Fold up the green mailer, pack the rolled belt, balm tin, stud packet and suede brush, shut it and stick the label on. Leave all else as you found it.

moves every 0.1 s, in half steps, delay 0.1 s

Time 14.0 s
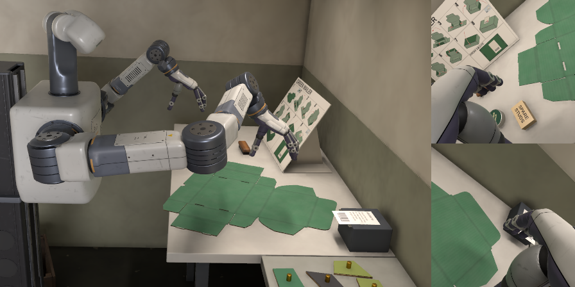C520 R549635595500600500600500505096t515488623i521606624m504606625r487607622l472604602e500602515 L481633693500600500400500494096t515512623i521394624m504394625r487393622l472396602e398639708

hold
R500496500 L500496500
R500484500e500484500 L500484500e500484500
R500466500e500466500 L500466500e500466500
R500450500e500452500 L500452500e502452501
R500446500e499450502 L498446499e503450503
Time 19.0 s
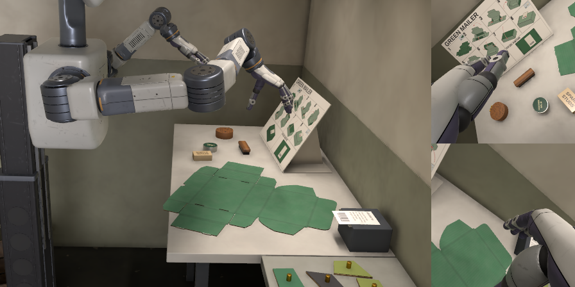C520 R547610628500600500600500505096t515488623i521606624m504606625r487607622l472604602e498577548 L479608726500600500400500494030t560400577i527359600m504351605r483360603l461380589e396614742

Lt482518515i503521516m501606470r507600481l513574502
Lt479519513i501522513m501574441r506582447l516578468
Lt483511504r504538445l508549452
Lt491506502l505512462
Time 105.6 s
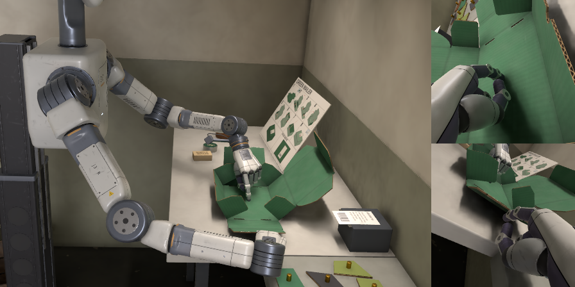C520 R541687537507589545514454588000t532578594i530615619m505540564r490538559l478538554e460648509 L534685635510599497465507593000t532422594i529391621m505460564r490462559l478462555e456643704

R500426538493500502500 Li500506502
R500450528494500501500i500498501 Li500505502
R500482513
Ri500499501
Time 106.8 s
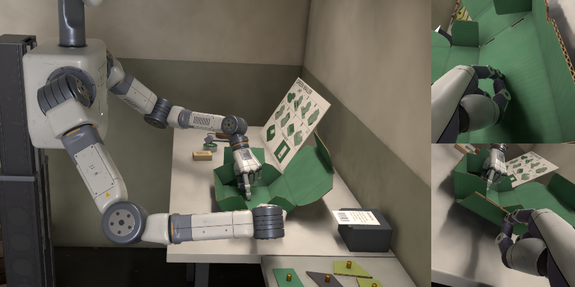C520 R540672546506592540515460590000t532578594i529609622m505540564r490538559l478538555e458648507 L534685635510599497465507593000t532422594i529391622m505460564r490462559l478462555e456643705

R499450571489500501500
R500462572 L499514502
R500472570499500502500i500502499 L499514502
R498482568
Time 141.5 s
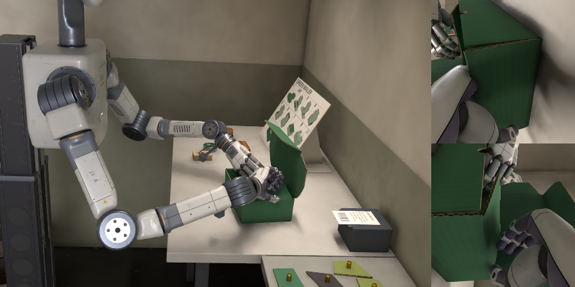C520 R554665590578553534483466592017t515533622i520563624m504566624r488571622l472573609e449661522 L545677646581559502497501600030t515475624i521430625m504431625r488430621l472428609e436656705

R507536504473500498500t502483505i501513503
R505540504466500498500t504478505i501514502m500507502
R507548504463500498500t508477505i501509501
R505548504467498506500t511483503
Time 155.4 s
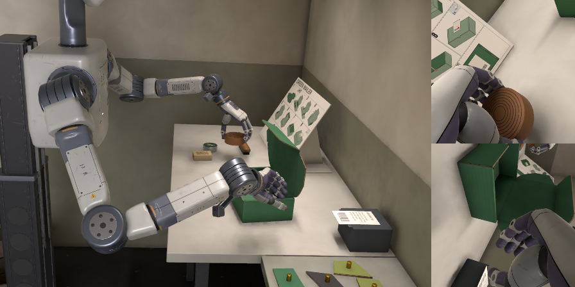C520 R552655555580558515482500598029t515525624i521569625m504569625r488570621l472572609e447648498 L528665705500600500405500532068t515495625i521412625m504411625r488416621l472415609e426629734

L514484369
L514482369
L514482369
L514484369
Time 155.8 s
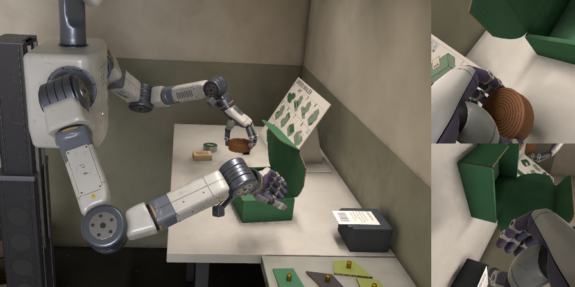C520 R552654555580558515482500598029t515525624i521569625m504569625r488570621l472572609e447648498 L530661679500600500405500532068t515495625i521412625m504411625r488416621l472415609e436636726

L514484369
L515486371
L518490370
L518496370
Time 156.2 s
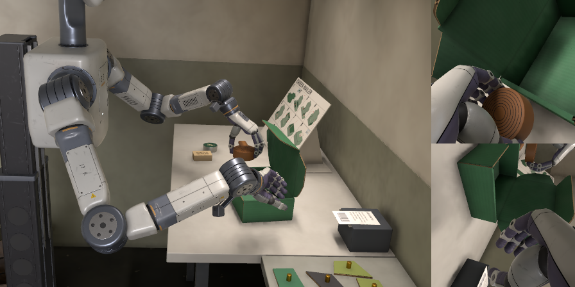C520 R552654555580558515482500598029t515525624i521569625m504569625r488570621l472572609e447648498 L533659652500600500405500532068t515495625i521412625m504411625r488416621l472415609e450641712

L521500370
L522502368
L524504370
L524504370
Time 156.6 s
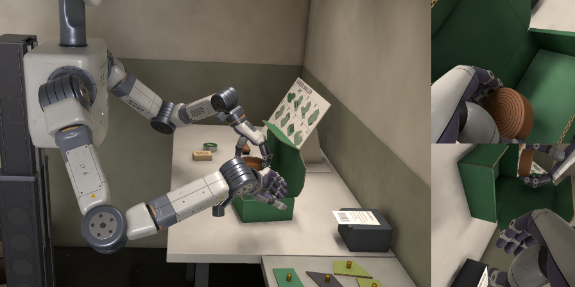C520 R552654555580558515482500598029t515525624i521569625m504569625r488570621l472572609e447648498 L538659626500600500405500532068t515495625i521412625m504411625r488416621l472415609e463644694

L524504370
L520504377t502477498i499515499
L512502419
L504500470
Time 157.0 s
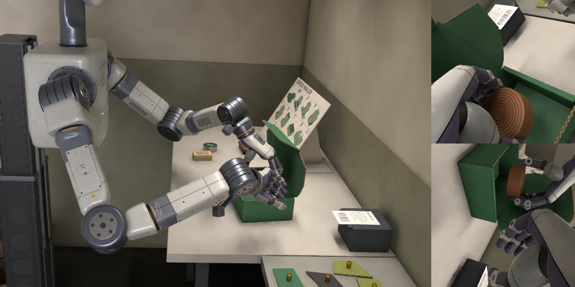C520 R552655554580558515482500598029t515525624i521569625m504569625r488570621l472572609e447648498 L542660601500600500405500532068t516495625i521412625m504411625r488416621l472415609e472642673

hold
hold
hold
L501526498
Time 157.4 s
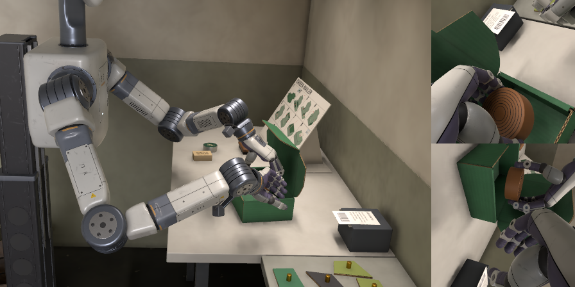C520 R552654555580558515482500598029t515525624i521569625m504569625r488570621l472572609e447648498 L543660600500600500405500532068t516495625i521412625m504411625r488416621l472415609e473642670

L500552500
L500566503
L500564503
L502562501e485516506
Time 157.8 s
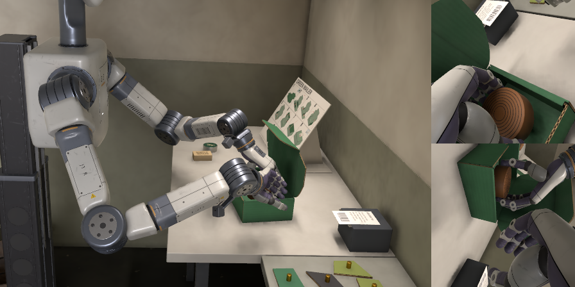C520 R552654555580558515482500598029t515525624i521569625m504569625r488570621l472572609e447648498 L543670600500600500405500532068t516495625i521412625m504411625r488416621l472415609e470645670

L500560500
L500544500
L497530500t500477498i499515500m501508499
L500512500
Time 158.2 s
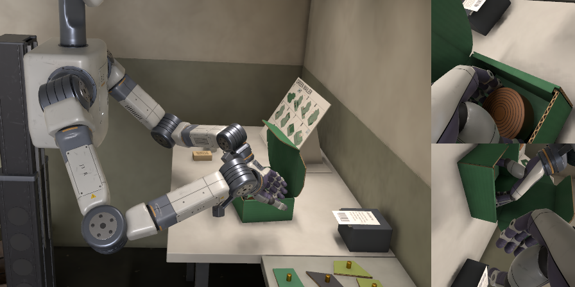C520 R552655554580558515482500598029t515525624i521569625m504569625r488570621l472572609e447648498 L543680600500600500405500532068t516495625i521412625m504411625r488416621l472415609e467648670

hold
hold
L500498500
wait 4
L499498502
hold
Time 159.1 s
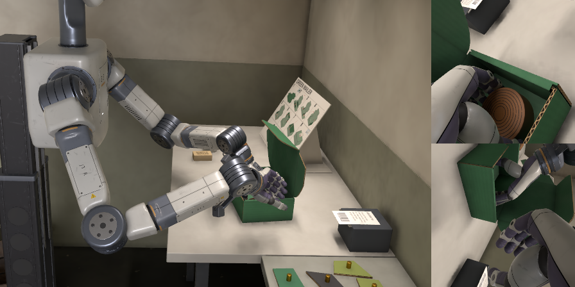C520 R552654554580558515482500598029t515525624i521569625m504569625r488570621l472572609e447648498 L543681600500600500405500532068t516495625i521412625m504411625r488416621l472415609e466649670

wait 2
Lt500488500i500507500m500504500
Lt499500500i500501500m500501500
Lt500502500i500498500m500498500r500498500l500498500
Lt500504500i500496500m500496500r500495500l500496500
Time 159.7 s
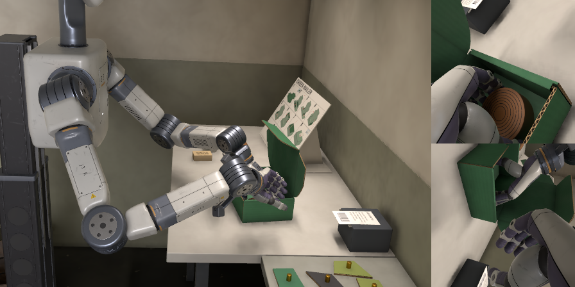C520 R552654554580558515482500598029t515525624i521569625m504569625r488570621l472572609e447648498 L543681600500600500405500532070t516496625i521411625m504410625r488416621l472415609e466649671

Lt500509500i500490500m500490500r500486500l500490498
Lm500492500l501491497
Lt500505500i500495500m500495500r500490500l500492497
Ll500495498
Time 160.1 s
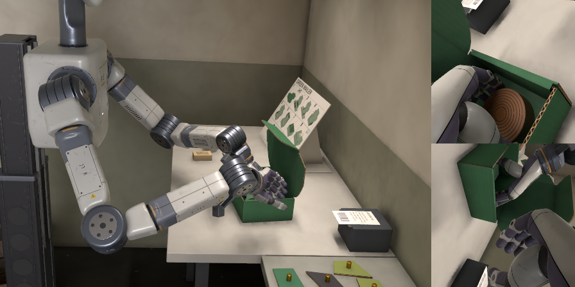C520 R552654554580558515482500598029t515525624i521569625m504569625r488570621l472572609e447648498 L543681600500600500405500532087t515504625i521402625m504402626r488405621l472406607e466649671

hold
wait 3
L500492500
L500476500
L500454500
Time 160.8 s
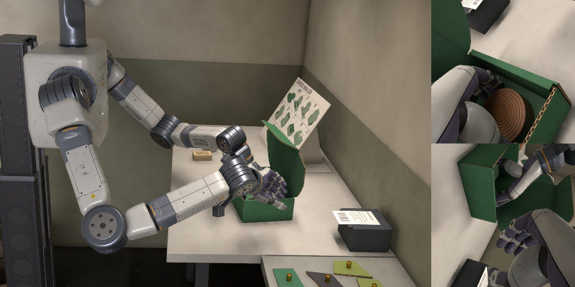C520 R552654555580558515482500598029t515525624i521569625m504569625r488570621l472572609e447648498 L543681600500600500405500532089t515505625i521401625m504401625r487401621l472401605e467649671

L500434500
L498422499
L501418498
L493434525
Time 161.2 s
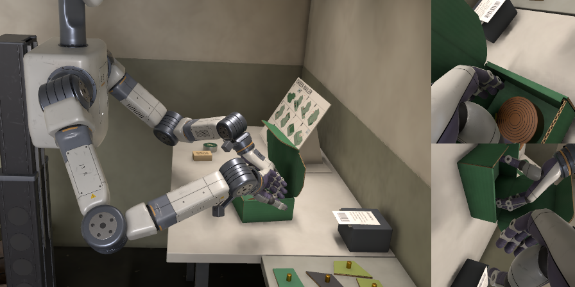C520 R552654555580558515482500598029t515525624i521569625m504569625r488570621l472572609e447648498 L543669600501600499405501532089t515505625i521401625m504401625r487401621l472401605e470645671

L476462571
L463488612e466512596
L458498624e455512605
L460500622e449506603
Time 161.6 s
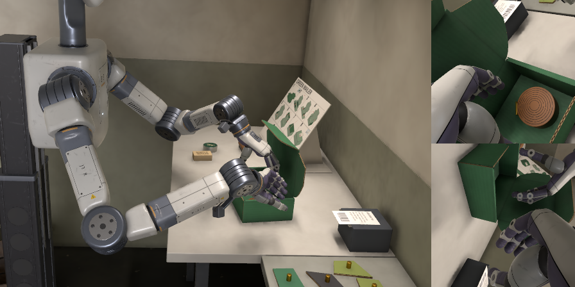C520 R552655554580558515482500598029t515525624i521569625m504569625r488570621l472572609e447648498 L539660612501600500405501532089t515505625i521401625m504401625r487401621l472401605e468644680

L461506620
L464508623
L466508624
L466508624
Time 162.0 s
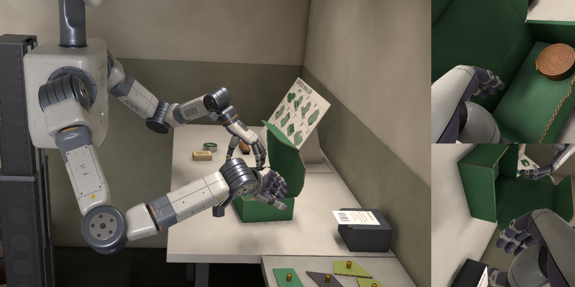C520 R552654554580558515482500598029t515525624i521569625m504569625r488570621l472572609e447648498 L531660636501600499405501532089t515505625i521401625m504401625r487401621l472401605e456645701

L465508621
L467508623
L467508623
L467508623
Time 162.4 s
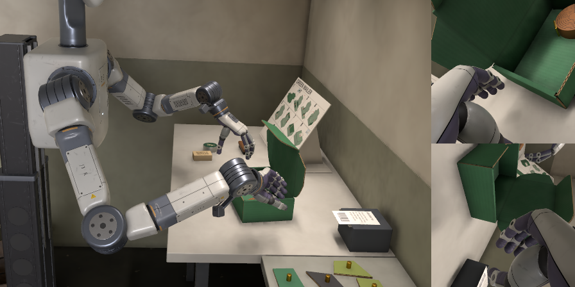C520 R552654555580558515482500598029t515525624i521569625m504569625r488570621l472572609e447648498 L524662662501600499405501532089t515505625i521401625m504401625r487401621l472401605e440641719

L467508623
L466508624
L466508624
L466508624
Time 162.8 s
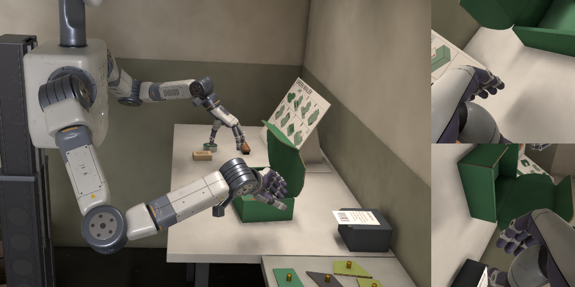C520 R552654555580558515482500598029t515525624i521569625m504569625r488570621l472572609e447648498 L517663686500600499405501532089t515505625i521401625m504401625r487401621l472401605e423630734

L465508621
L466510617
L467508607
L468512596e474378525
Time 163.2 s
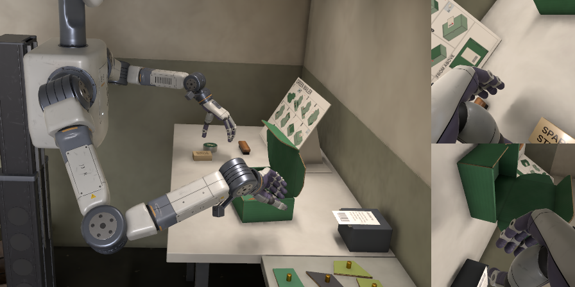C520 R551654555580558515482500598029t515525624i521569625m504569625r488570621l472572609e447648498 L510665711500600499405501532089t515505625i521401625m504401625r487401621l472401605e409613743

L475530578e489420514
L483546556
L489540530
hold
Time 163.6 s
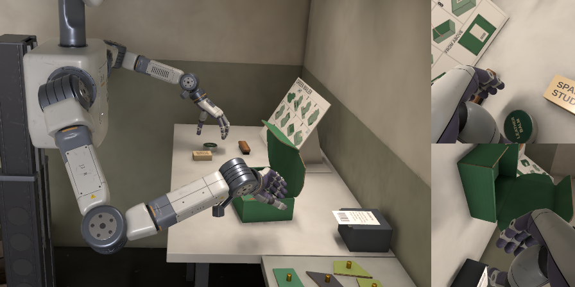C520 R552654554580558515482500598029t515525624i521569625m504569625r488570621l472572609e447648498 L505670727500600499405501532089t515505625i521401625m504401625r487401621l472401605e404599746

hold
hold
L500500500
hold
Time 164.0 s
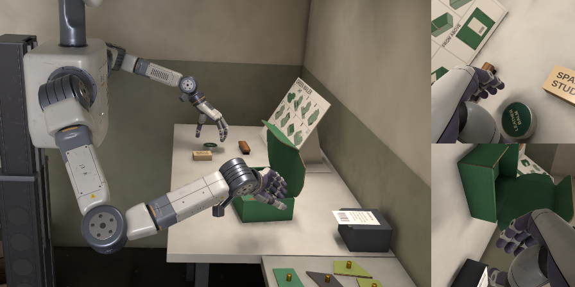C520 R551654554580558515482500598029t515525624i521569625m504569625r488570621l472572609e447648498 L504672728500600500405500532089t515505625i521401625m504401625r487401621l472401605e404600745

L502512501t500496500i500505500m500505500r500505500l500504502
L503530500
L503546500t500496500r500505500l500504502
L503550500t500496500i500504500m500505500r500505500l500504502
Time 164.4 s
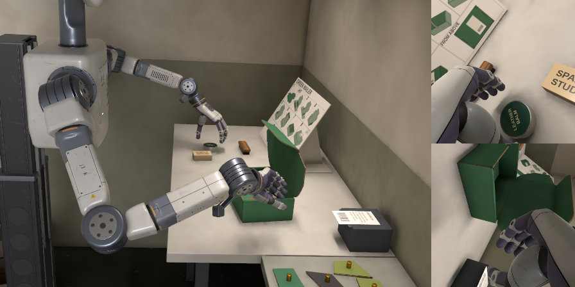C520 R551654554580558515482500598029t515525624i521569625m504569625r488570621l472572609e447648498 L504675729500600500405500532082t515502625i521406626m504405625r488404621l472404607e404604745

L501540498t500496500i500505500m500505500r500505500l500504502
Lm500505500r500505500l500504502
L500504500t499497500i500504500m500505500r500505500l501504501
Lt499497500i500505500m500505500r500505500l500505501
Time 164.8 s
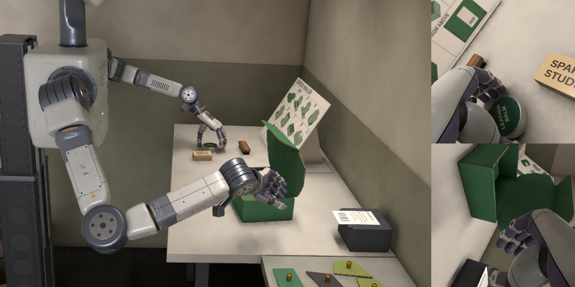C520 R552654555580558515482500598029t515525624i521569625m504569625r488570621l472572609e447648498 L505682728500600499405500532072t516498625i521411625m504410625r488410621l472409609e404612743

Lt500497500m500505500r500505500l500505500
Lt500497500i500505500m500505500r500505500l500505500
Lt500497500i500505500m500505500r500505500l500504500
Lt500497500i500505500m500505500r500505500l500505500
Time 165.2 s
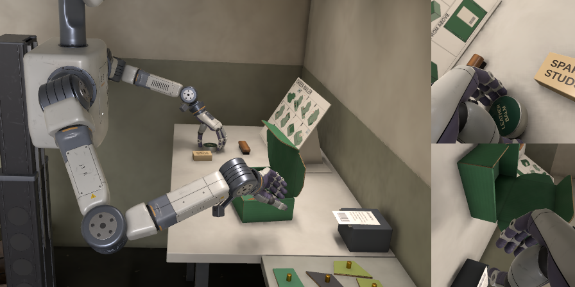C520 R552654555580558515482500598029t515525624i521569625m504569625r488570621l472572609e447648498 L505682728500600500405500532064t515495625i521416625m504416626r488416621l472415609e404612743

Lt500497500i500505500m500505500r500505500l500505500
Lt500496500i500505500m500505500r500505500l500504500
Lt500496500i500505500m500505500r500505500l500505500
Lt500501500i500502500m500501500r500505500l500505500
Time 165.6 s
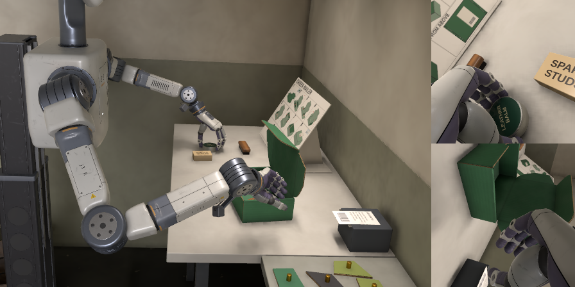C520 R552654554580558515482500598029t515525624i521569625m504569625r488570621l472572609e447648498 L505682728500600500405500532055t515492625i521422626m504422626r488422621l472421609e404612743

Lt500495500i500502500m500501500r500504500
Lt501489499i500504499m500502499
L501484496t501483499i500506499m500504499
L504456488t501485499i500507499
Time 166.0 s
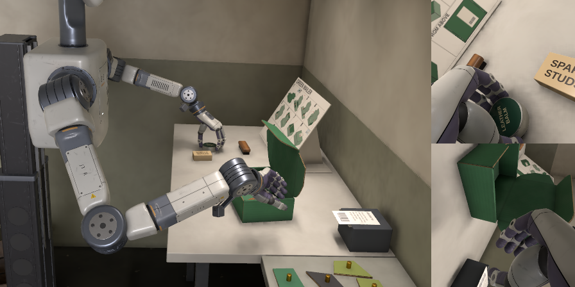C520 R552654554580558515482500598029t515525624i521569625m504569625r488570621l472572609e447648498 L505682728500600500405500532053t515491625i521423626m504423626r488427621l472426609e404612743

L514440460t500485499i500510499m500507499r500503500l500502500
L526448421
L537460391
L543466381
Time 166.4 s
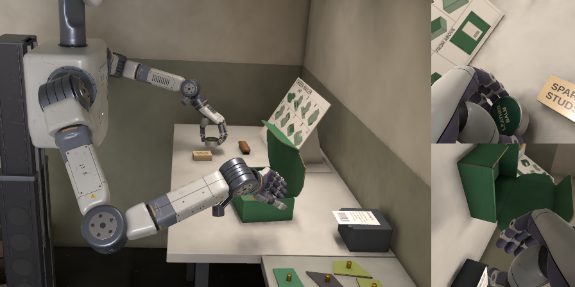C520 R551654555580558515482500598029t515525624i521569625m504569625r488570621l472572609e447648498 L507673721500600500405500532051t515489625i521423625m504423626r488430621l472427609e406609744

L543468378
L541472374
L538474374
L536478374
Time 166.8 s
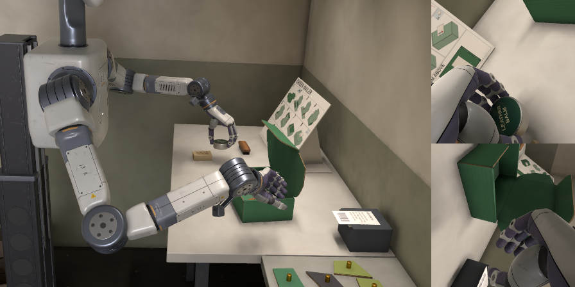C520 R552654555580558515482500598029t515525624i521569625m504569625r488570621l472572609e447648498 L516667696500600500405500532051t515490625i521423626m504423626r488431621l472428609e418625737

L534480373
L535480371
L534480373
L534480373
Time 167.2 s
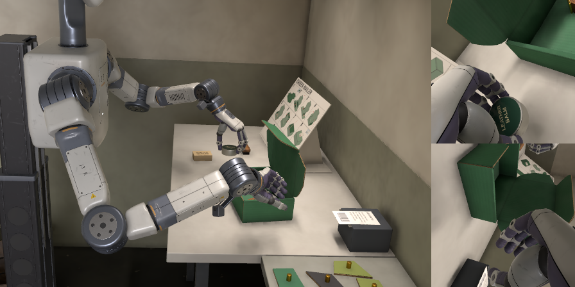C520 R552654555580558515482500598029t515525624i521569625m504569625r488570621l472572609e447648498 L523663671500600500405500532051t515490625i521423626m504423626r488431621l472428609e436637725

L534480373
L533480374
L533482374
L534484373
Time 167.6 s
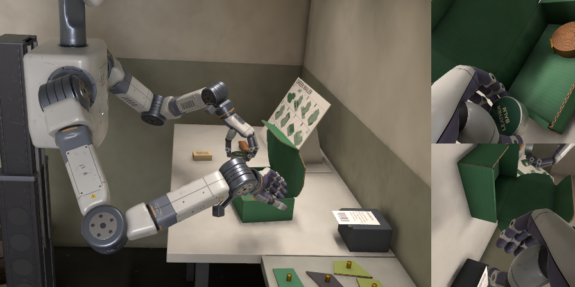C520 R552654555580558515482500598029t515525624i521569625m504569625r488570621l472572609e447648498 L530659645500600500405500532051t515490625i521423626m504423626r488431621l472428609e454643708

L534492373
L536504374
L537514373
L536518374
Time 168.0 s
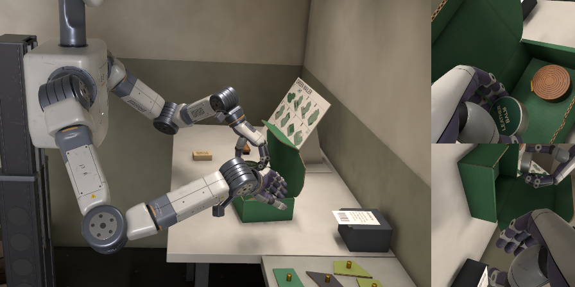C520 R552654555580558515482500598029t515525624i521569625m504569625r488570621l472572609e447648498 L537657619500600500405500532051t515490625i521423626m504423626r488431621l472428609e467643687

L527516398
L515508447t501484498
L504502488
hold
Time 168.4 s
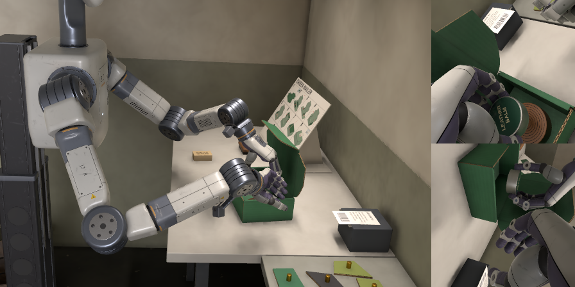C520 R552655554580558515482500598029t515525624i521569625m504569625r488570621l472572609e447648498 L543660599500600500405500532051t515490625i521423626m504423626r488431621l472428609e473641670

hold
hold
hold
hold
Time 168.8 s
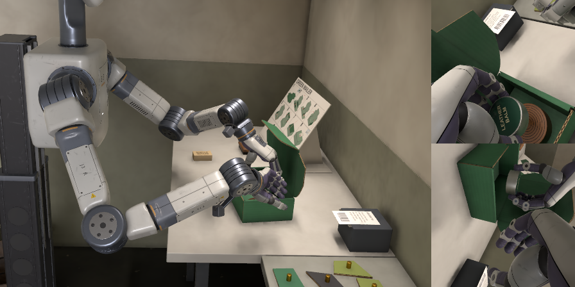C520 R552654555580558515482500598029t515525624i521569625m504569625r488570621l472572609e447648498 L543660600500600500405500532051t515489624i521423626m504423626r488431621l472428609e473641671

L500500500
hold
hold
L500526500
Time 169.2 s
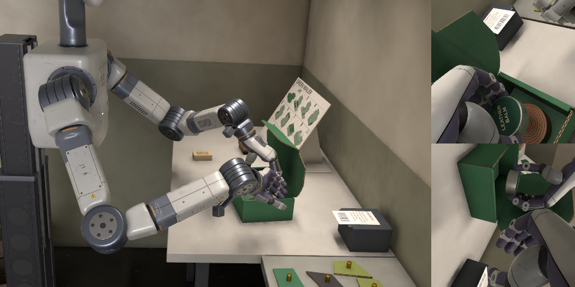C520 R552654555580558515482500598029t515525624i521569625m504569625r488570621l472572609e447648498 L543660600500600500405500532051t515489624i521423626m504423626r488431621l472428609e473641671

L500548500
L500562500
L500554500
L500544500
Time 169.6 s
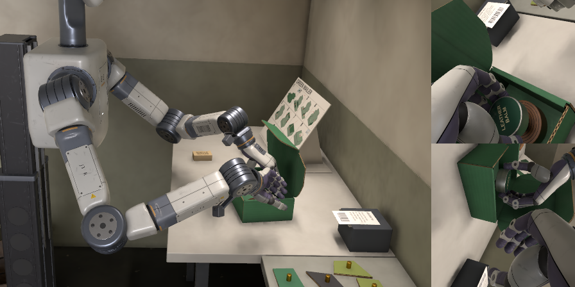C520 R552654555580558515482500598029t515525624i521569625m504569625r488570621l472572609e447648498 L543667600500600500405500532051t515489624i521423626m504423626r488431621l472428609e471644671

L500526500
L500512500
hold
hold
